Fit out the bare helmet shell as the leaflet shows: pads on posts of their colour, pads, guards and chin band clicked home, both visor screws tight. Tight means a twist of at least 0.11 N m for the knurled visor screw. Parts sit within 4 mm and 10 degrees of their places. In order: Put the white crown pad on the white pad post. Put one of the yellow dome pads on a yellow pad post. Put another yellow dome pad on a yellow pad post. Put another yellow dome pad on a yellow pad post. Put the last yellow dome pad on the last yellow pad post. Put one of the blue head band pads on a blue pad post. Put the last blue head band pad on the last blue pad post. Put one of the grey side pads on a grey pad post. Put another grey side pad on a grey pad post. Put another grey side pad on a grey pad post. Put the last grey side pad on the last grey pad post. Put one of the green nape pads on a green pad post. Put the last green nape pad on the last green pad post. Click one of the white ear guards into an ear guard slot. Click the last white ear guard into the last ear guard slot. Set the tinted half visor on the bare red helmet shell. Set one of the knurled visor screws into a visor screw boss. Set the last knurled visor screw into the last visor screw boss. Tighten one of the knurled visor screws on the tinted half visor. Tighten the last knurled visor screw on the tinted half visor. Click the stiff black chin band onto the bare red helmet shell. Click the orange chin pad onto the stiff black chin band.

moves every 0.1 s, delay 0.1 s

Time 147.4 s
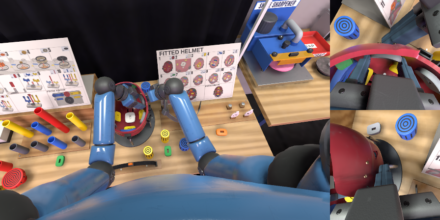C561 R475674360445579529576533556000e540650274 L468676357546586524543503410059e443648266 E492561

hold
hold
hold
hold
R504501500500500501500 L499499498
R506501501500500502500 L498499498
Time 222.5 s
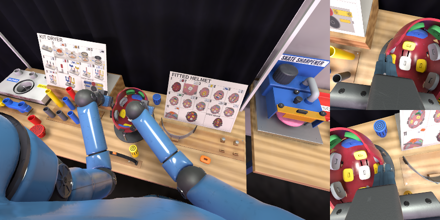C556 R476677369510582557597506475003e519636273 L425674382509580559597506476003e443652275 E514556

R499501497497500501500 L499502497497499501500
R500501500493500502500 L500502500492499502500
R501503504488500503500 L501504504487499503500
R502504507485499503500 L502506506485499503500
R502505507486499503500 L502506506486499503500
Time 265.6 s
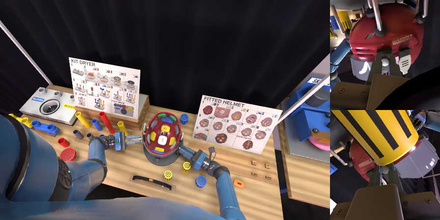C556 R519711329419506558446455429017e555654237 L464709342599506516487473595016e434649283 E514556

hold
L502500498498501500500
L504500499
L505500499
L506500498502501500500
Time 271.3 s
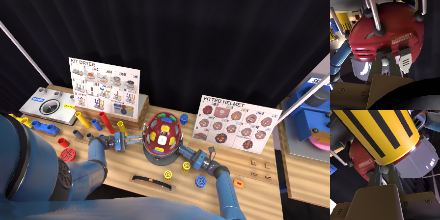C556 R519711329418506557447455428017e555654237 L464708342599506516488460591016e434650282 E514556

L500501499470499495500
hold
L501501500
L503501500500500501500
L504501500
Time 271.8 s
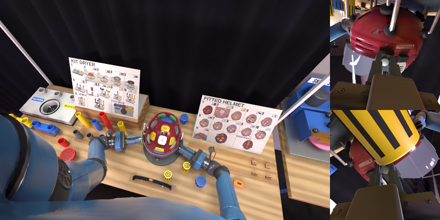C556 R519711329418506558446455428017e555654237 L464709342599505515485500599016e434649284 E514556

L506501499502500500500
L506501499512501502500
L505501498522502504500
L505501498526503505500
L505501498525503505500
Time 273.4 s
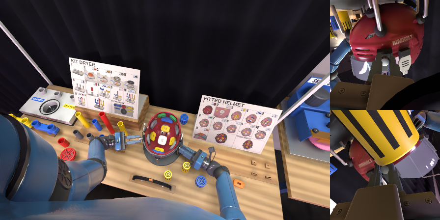C556 R519711329418506558446455428017e555654237 L464709342599506515487473595016e434649283 E514556

L500499499489499498500
L502500499
L503500500
L504500499
L505500499502501501500
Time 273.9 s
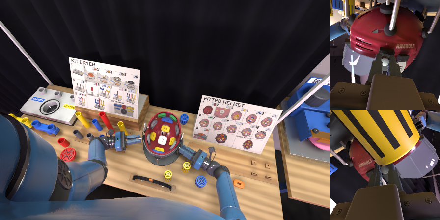C556 R519711329419506558446455429017e555654237 L465709342599506516484501599016e435649282 E514556

L505500499512501502500
L505501498522502503500
L505501498526502504500
L504501498525503505500
L503501498516502503500
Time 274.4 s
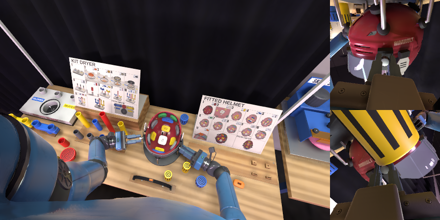C556 R520711329419506558446455429017e555654237 L465708343599505516486473595016e435650282 E514556

L502501497
L500501497
L499501498
hold
hold
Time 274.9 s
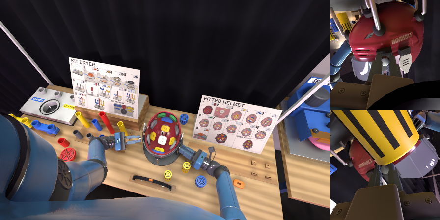C556 R519711329418506557446455428017e555654237 L464709342599506516488460591016e434649283 E514556

L500499499
hold
hold
L500501498477499497500
L500502498458498493500
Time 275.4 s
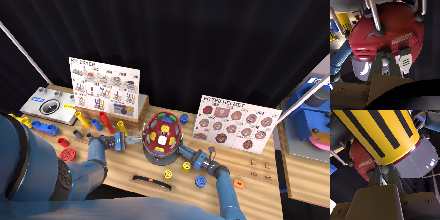C556 R519711329418506557446455428017e555654237 L464709342599506515488464593016e434649282 E514556

L500501498470498495500
hold
L502501498
L503501499499501500500
L505501499
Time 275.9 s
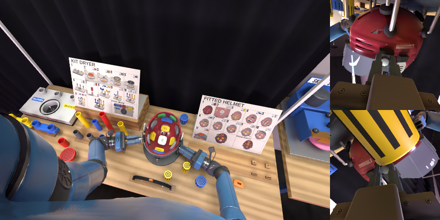C556 R519711329418506558446455428017e555654237 L464709342599506516484500599016e434649283 E514556

L506501499502501501500
L506501498512501502500
L506501498521502504500
L505501497525503505500
L505502497525503505500
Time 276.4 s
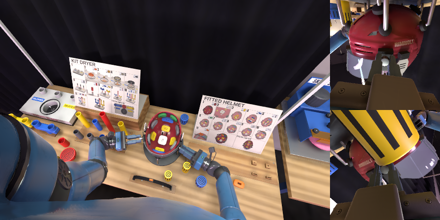C556 R520711329419506558446455429017e555654237 L465709342599506516485478596016e435649283 E514556

L504502497516502503500
L502501497
L501501497
L500501497
hold
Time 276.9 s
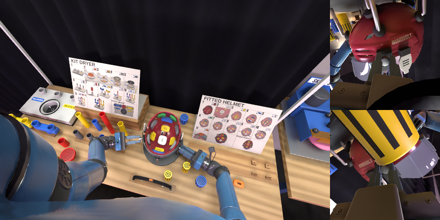C556 R519711329418506558446455428017e555654237 L464709342599506516488460591016e434649283 E514556

hold
L498500498500501500500
L496500498
L494500498500500500500
L492500498
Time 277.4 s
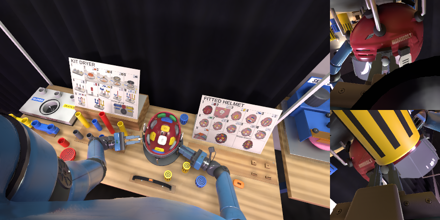C556 R519711329418506558446455428017e555654237 L463709341599505516488460591016e433649283 E514556

L492499499
L494499499
L497499499
hold
hold
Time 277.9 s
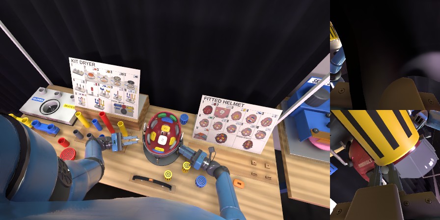C556 R519711329419506558446455429017e555654237 L460709341599505516487460591016e432649284 E514556

L499499501493501499500
L498499502486501498500
L498499502483501497500
L499499501483500497500
L499499501483500498500
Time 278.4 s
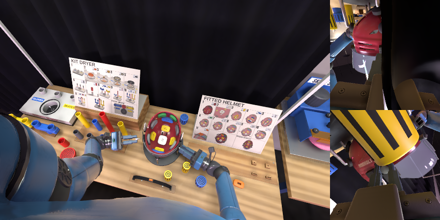C556 R519711329419506558446455429017e555654237 L460709342599505514488480597016e430647287 E514556

L500500500484499498500
L500500500490499499500
hold
hold
hold
L504500500
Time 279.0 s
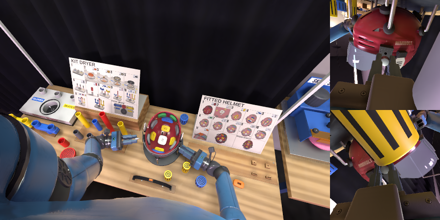C556 R519711329419506558446455429017e555654237 L459709342599506514486499599016e430647287 E514556

L507500500
L507500501
L506500501
L506500500
L505500500
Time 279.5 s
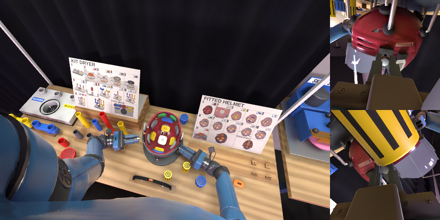C556 R519711329419506558446455429017e555654237 L462709342599506514487499599016e432648286 E514556

L504500500
L504500501
L505500501
L507501501
L508501500
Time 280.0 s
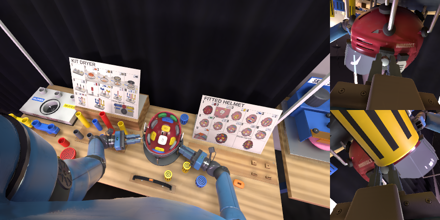C556 R520711329419506558446455429017e555654237 L464709343599505514486499599016e433648286 E514556

L510501500501501501500
L510502500511501502500
L508502500522502503500
L507501499526502504500
L505500499525502504500
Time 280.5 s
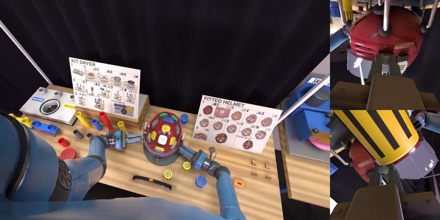C556 R520711329419506558446455429017e555654237 L465709343599505514488481597017e433648286 E514556

L504500498515502502500
L502500498505501501500
L500500498
L499500498
hold
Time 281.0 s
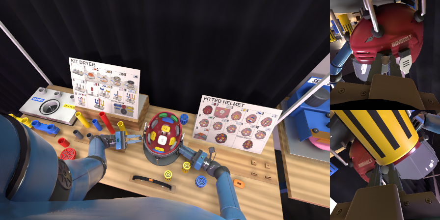C556 R520711329418506558446455429017e555654237 L465709343599506514490459591017e433648285 E514556

hold
hold
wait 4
L500500499500500500509
hold
hold
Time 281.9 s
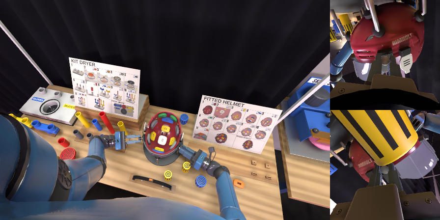C556 R519711329418506558446455429017e555654237 L464709342599506513490459591017e433648286 E514556

hold
L500498500500500500509
L500497499
L500497498
L499497498
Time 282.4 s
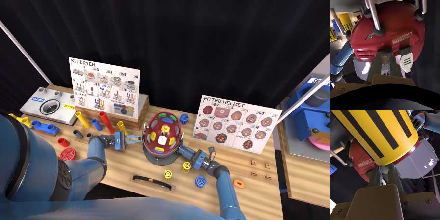C556 R519711329418506558446455428017e555654237 L464708342599506513491459591018e434649284 E514556

L499496499
L500496499
L500497499
L500497498
hold
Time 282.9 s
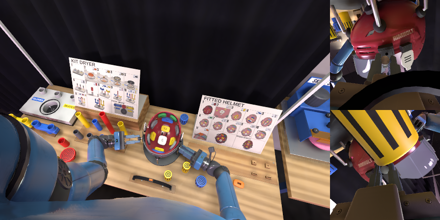C556 R519711329418506558446455428017e555654237 L464707341599506513490459591018e435650282 E514556

hold
hold
L500500501500500500490
hold
hold
hold
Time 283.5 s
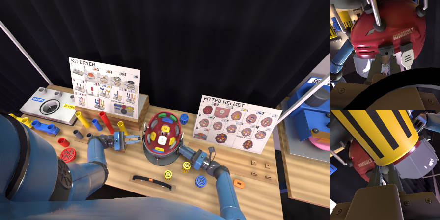C556 R519711329419506558446455428017e555654237 L464706341599506513490459591018e435650281 E514556

L500500500
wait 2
L498500499
L495499499
L493499499
L493499499
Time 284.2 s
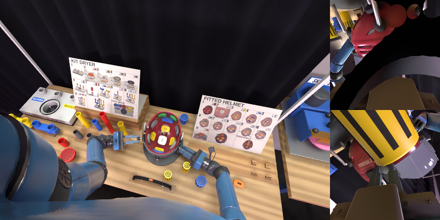C556 R519711329419506558446455429017e555654237 L462706341599506513490459591017e435650281 E514556

L493499499
L494500499
L497500499
hold
hold
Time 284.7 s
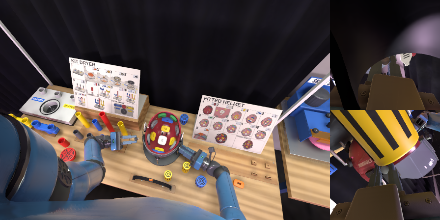C556 R519711329419506558446455429017e555654237 L460706341599506513490459591017e433649282 E514556

L500504502493500499500
L501509504485499498500
L501509504482499498500
L501506502481499499500
L500503501482499499500
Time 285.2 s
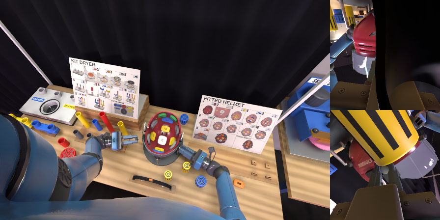C556 R519711329418506558446455428017e555654237 L460709342599506513488480597017e430647288 E514556

L500501500484499498500
L500500500490499498500
hold
hold
L504498500499500501500
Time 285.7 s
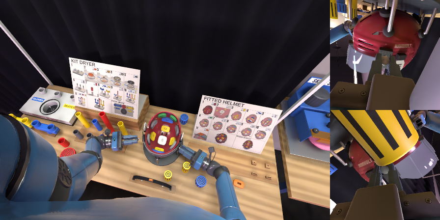C556 R519711329419506558446455428017e555654237 L460710342599506513487499599017e429646289 E514556

L507497500
L508498499
L506500500
L505500501
L504500501
